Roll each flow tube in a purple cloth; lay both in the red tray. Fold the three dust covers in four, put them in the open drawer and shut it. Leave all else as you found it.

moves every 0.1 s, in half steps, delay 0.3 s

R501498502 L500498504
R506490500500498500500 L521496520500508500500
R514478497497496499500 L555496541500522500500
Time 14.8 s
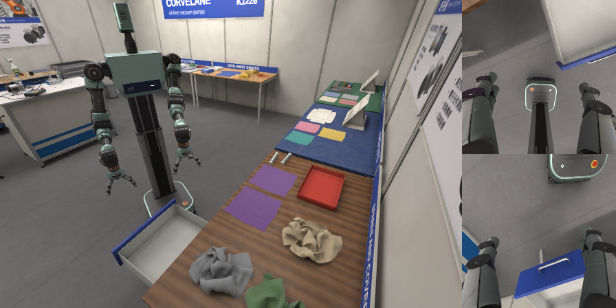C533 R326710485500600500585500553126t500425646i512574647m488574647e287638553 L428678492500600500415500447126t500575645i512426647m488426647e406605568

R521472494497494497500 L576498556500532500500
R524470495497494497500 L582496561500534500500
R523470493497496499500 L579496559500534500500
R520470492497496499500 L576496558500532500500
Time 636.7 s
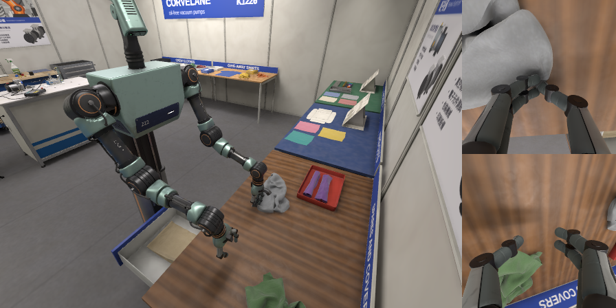C533 R490693376524595520546470584050t500466646i512533647m488533647e407628405 L528719461500600500433500426000t500506644i512494646m488495645e465631501

L510442515501500502500
L510442515
L512442515
L510442513
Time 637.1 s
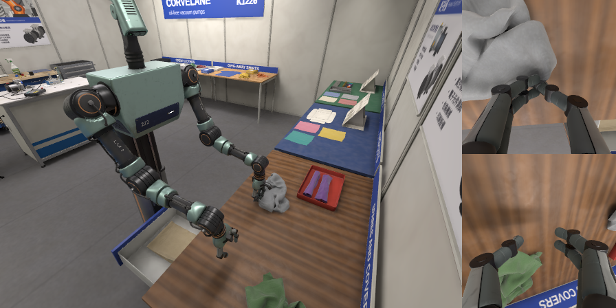C533 R490693376524595520546470584050t500466646i512533647m488533647e407628405 L530709463501600500433500426000t500506644i512494646m488495645e464632504

L511442513
L512442515
L510442515
L513450523497500499500m500516492
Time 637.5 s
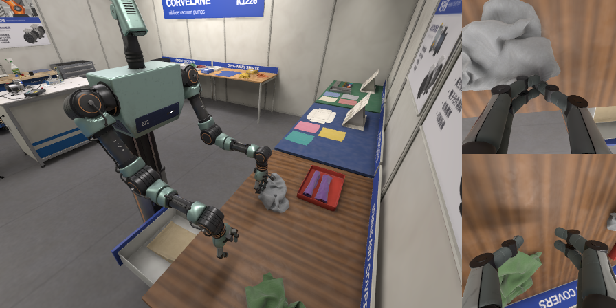C533 R490693376524595520546470584050t500466646i512533647m488533647e407628405 L533697466500600500433500426000t500506644i512494646m488495645e465632508

L517458532497500497500
L516464537498500494500
L518464536498500494500
L518462536497500497500
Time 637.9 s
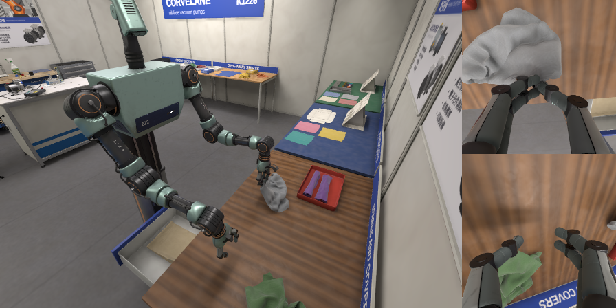C533 R490693376525595520546470584050t500466646i512533647m488533647e407628405 L536685470500600499433500426000t500506644i512494646m488495645e468631513

L518462536497500497500
L518462536498500494500
L518462536498500494500
L518462536496500495500
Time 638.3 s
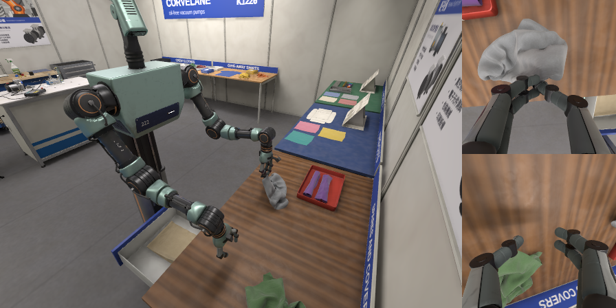C533 R490693376525595520546470584050t500466646i512533647m488533647e407628405 L541677478504600497433500426000t500506644i512494646m488495645e471629522

L515464533
L508478520499500498500
hold
hold
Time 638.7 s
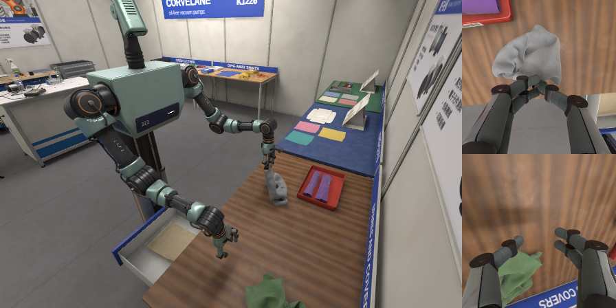C533 R490693376524595520546470584050t500466646i512533647m488533647e407628405 L545669486508600495433501426000t500506644i512494646m488495645e475625532

hold
hold
hold
hold
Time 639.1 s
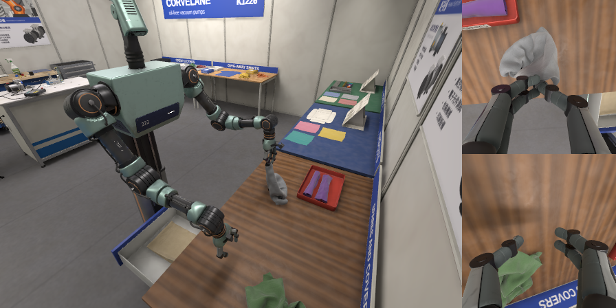C533 R490693376524595520546470584050t500466646i512533647m488533647e407628404 L547667488508599494433501426000t500506644i512494646m488495645e477624535

L496498500
L496498500
hold
hold
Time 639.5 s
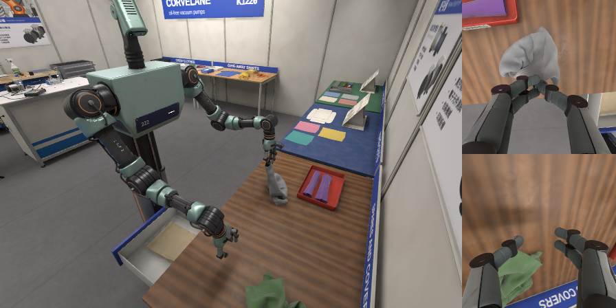C533 R490693376524595520546470584050t500466646i512533647m488533647e407628405 L547667488508600494433501426000t500506644i512494646m488495645e477624535

hold
hold
L501498497 B498500500
L504498494 B496500500
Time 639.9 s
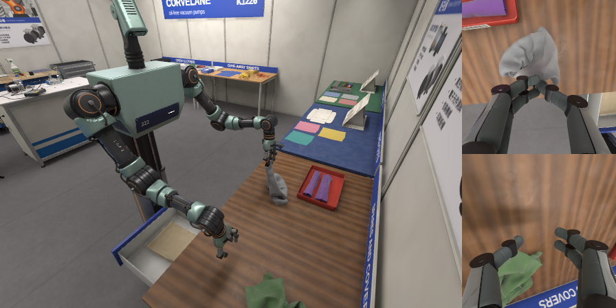C533 R490693376524595520546470584050t500466646i512533647m488533647e407628405 L547667488508600494433501426000t500506644i512494646m488495645e477624535

L506496493 B493500500
L510496492 B492500500
L513496490 B490500500
L515496488 B489500500
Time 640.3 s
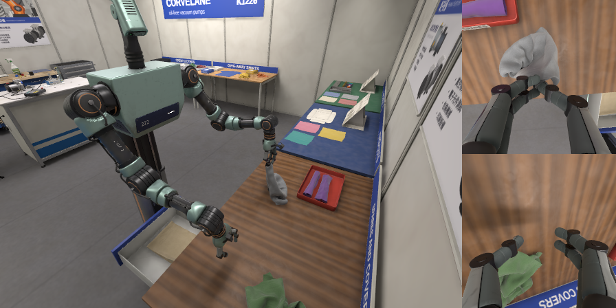C533 R490693377524595520546470584050t500466646i512533647m488533647e406628405 L547667488508600494433501426000t500506644i512494646m488495645e477624535

L518498485 B487500500
L520498486 B486500500
L522496485499500498500 B485500500
L521496483 B485500499
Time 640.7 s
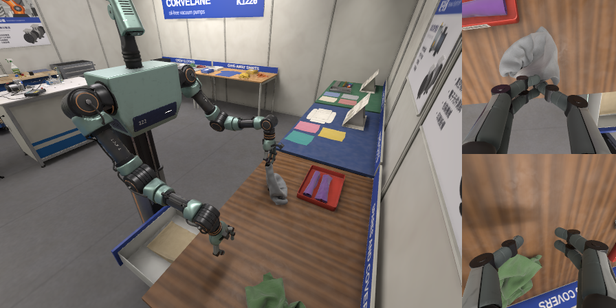C533 R486693379524595520546470584050t500466646i512533647m488533647e403628407 L547667488508600494433501426000t500506644i512494646m488495645e475624533

L521496483 B485500499
L523496482 B484500500
L523498482 B485500500
L521498483 B485500500
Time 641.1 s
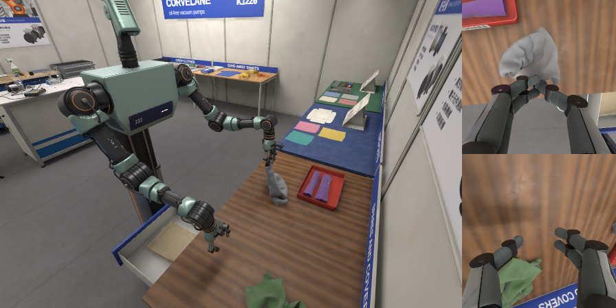C533 R480693383525595520546470584050t500466646i512533647m488533647e398628411 L547667488508599494433501426000t500506644i512494646m488495645e473623530

L521498483 B486500500
L518496486 B487500500
L516496487 B488500500
L515498488 B489500500
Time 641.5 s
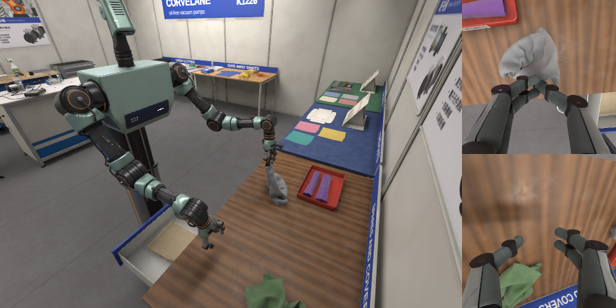C533 R475693386525595520546470584050t500466646i512533647m488533647e392628415 L547667488508599494433501426000t500506644i512494646m488495645e472620528

L512496491 B491500500
L510498492 B493500500
L506498493 B495500500
L500498496 B497500500
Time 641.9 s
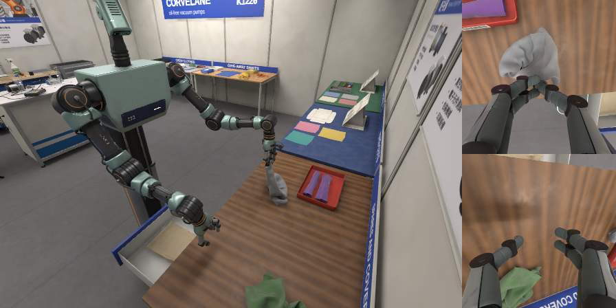C533 R470693390525595520546470584050t500466646i512533647m488533647e387628418 L546667488508599494433501426000t500506644i512494646m488495645e470618526

hold
hold
hold
hold
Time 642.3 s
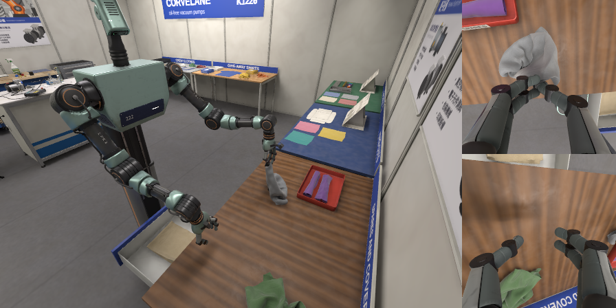C533 R468693391525595520546470584050t500466646i512533647m488533647e385628419 L546667488508599494433501426000t500506644i512494646m488495645e469617525

L498496501
hold
hold
hold
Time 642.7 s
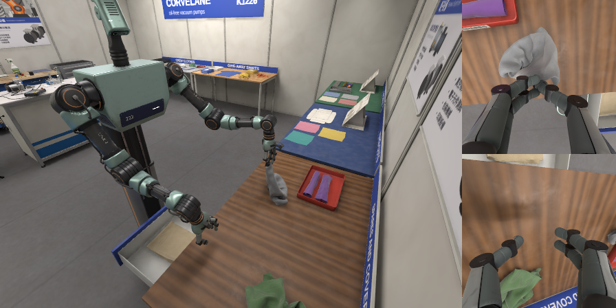C533 R468693391524595520546470584050t500466646i512533647m488533647e385628419 L546667488509599494433501426000t500506644i512494646m488495645e469617525

L500480489
L500464478499500498500
L501460474
L501462476499500498500
L501460476
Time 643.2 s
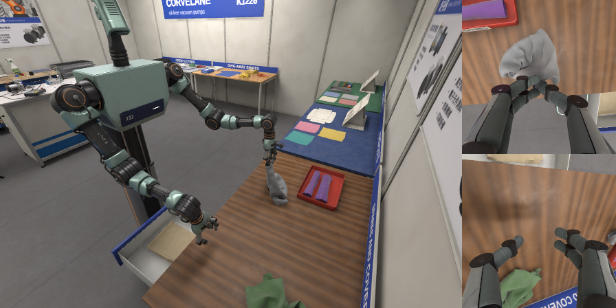C533 R468693391524595520546470584050t500466646i512533647m488533647e385628419 L547664486509599494433501426000t500506644i512494646m488495645e470616525

L501458476499500498500
L503458475
L501460476497500499500
L501460476497500497500
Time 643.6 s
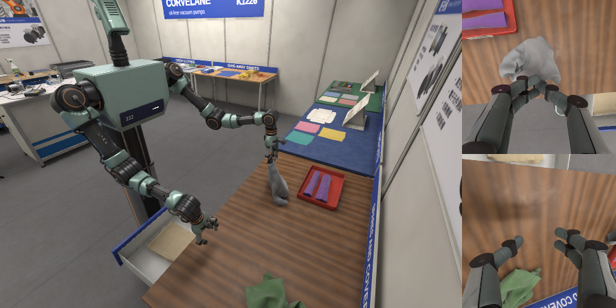C533 R468693391525595520546470584050t500466646i512533647m488533647e385628419 L548656481510599493433502426000t500506644i512494646m488495645e472614520

L501460476
L503458475499500498500
L501460476499500498500
L501460476
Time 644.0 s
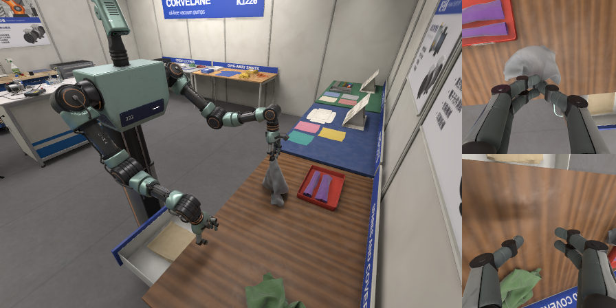C533 R468693391524595520546470584050t500466646i512533647m488533647e385628419 L549648475512599492433502426000t500506644i512494646m488495645e474612516

L501460476499500498500
L501460476499500498500
L501460476499500496500
L501460476
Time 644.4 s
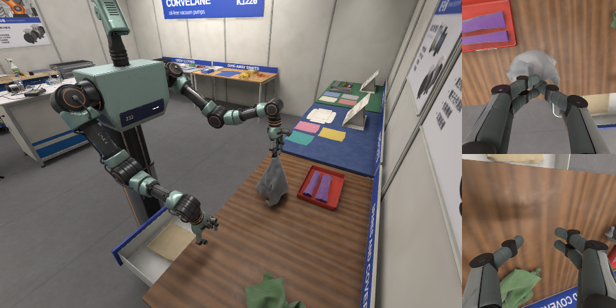C533 R468693391525595520546470584050t500466646i512533647m488533647e385628419 L550639470513599491433502426000t500506644i512494646m488495645e476608511

L501460476
L499460475497500499500
L494460474
L492462473499500496500
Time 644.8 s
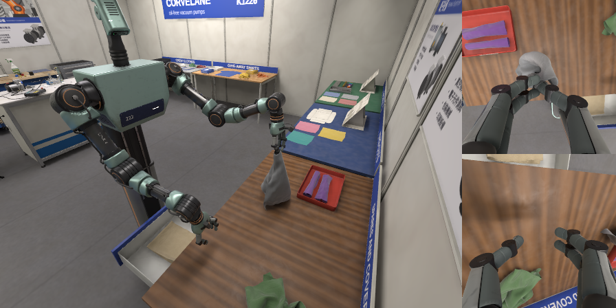C533 R468693391525595520546470584050t500466646i512533647m488533647e385628419 L551631464514599491433503426000t500506644i512494646m488495645e478603506

L492464473
L492462473499500498500
L492462473497500499500
L492462475
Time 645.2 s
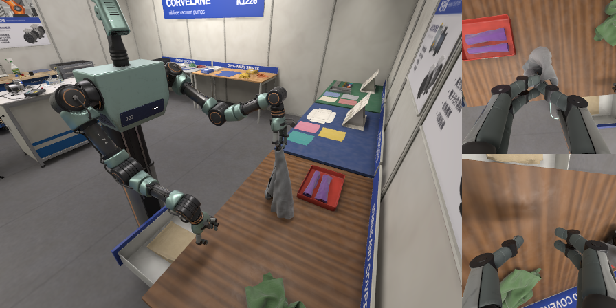C533 R468693391524595520546470584050t500466646i512533647m488533647e385628419 L551623458516598490433503426000t500506644i512494646m488495645e479599501

L494462474499500498500
L494460472499500496500
L492464473
L492462473499500498500
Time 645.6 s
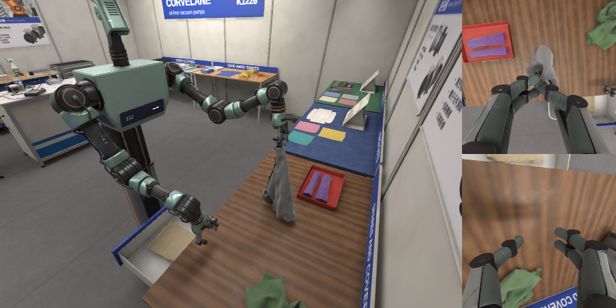C533 R468693391525595520546470584050t500466646i512533647m488533647e385628419 L550615452517598489433503425000t500506644i512494646m488495645e479595496

L492462473499500498500
L492462473497500497500
L492462473
L492462475499500498500
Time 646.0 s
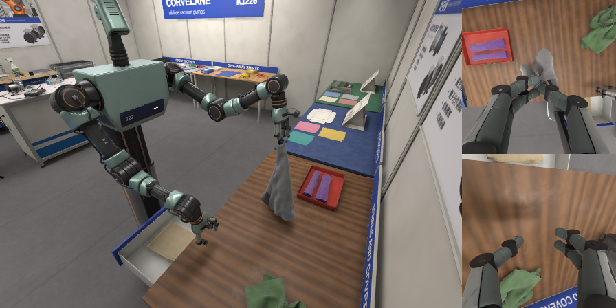C533 R468693391525595520546470584050t500466646i512533647m488533647e385628419 L549607446518598488433503425000t500506644i512494646m488495645e479589491

L492464473499500498500
L483474468
L475484463
L471488460
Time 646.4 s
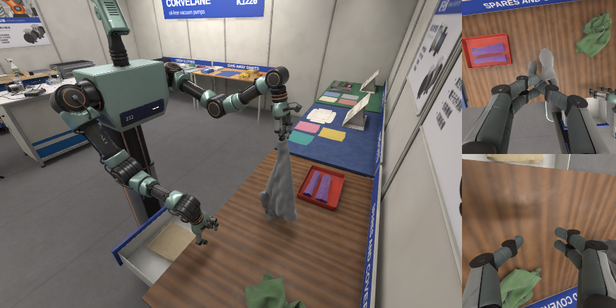C533 R468693391525595520546470584050t500466646i512533647m488533647e385628419 L548599440520597487433503425000t500506644i512494646m488495645e479583487

L471488460
L472488462
L472488462
L473490463
